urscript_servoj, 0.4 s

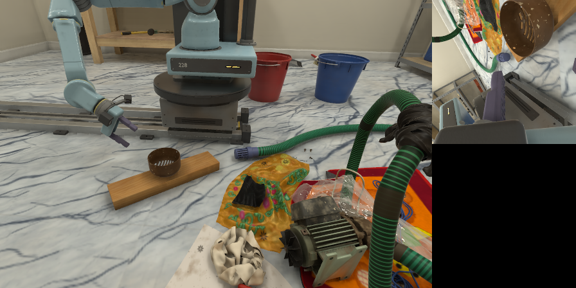R joints 75 85 33 101 -10 50 -63, 388 -181 191, 15 83 -54, -9 -53 -84, 72. Torso joints 51. Camera 1016 132 547, -84 -6 -53, -8 100 2
servoj([1.3061, 1.4814, 0.5832, 1.7615, -0.1709, 0.8754, -1.0979])
rq_move(0)
set_torso([0.051])

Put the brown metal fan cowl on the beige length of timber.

servoj([1.2983, 1.3272, 0.5731, 1.8452, -0.1617, 0.8325, -1.0379])
